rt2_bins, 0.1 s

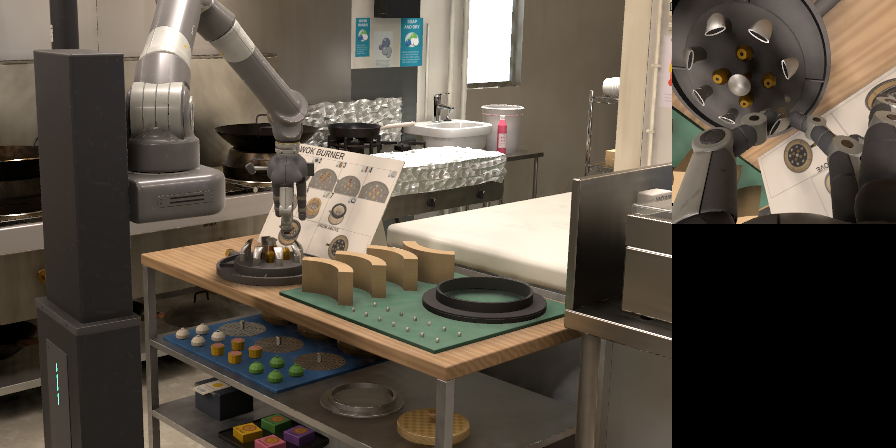R 536 306 115, 2 4 -100, 59 80 4, 11, tips 0 -19 175, 30 108 170, 0 15 178, -30 98 175. Camera -743 -1751 632, 56 80 -21, 82 -57 1

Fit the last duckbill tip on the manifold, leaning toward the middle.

0 128 129 120 128 128 128 255 128 128 128 128 128 128 128 128 128 128 128 128
